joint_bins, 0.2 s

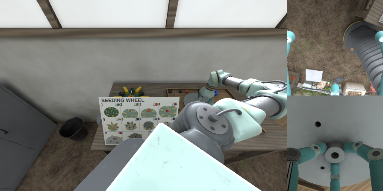R joints 97 125 -115 85 -117 83 -13, 44 -722 871, 0 -1 -100, -65 76 -1, 37, tips 0 -26 147, 23 13 147, -24 13 147. L joints 116 35 -92 90 -114 128 -79, 496 189 1209, 0 0 -100, 0 -100 0, 142, tips 0 82 147, 71 -41 147, -71 -41 147. Torso joints 413. Base. Head -50 46. Camera 75 -64 1449, 45 -53 -72, -77 -64 0

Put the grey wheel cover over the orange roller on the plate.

128 128 128 128 128 128 128 33 128 132 126 123 125 125 135 124 126 128 128 128 128 128 128 128 255 128 128 128 128 128 128 128 128 128 128 128 128 128 128 128
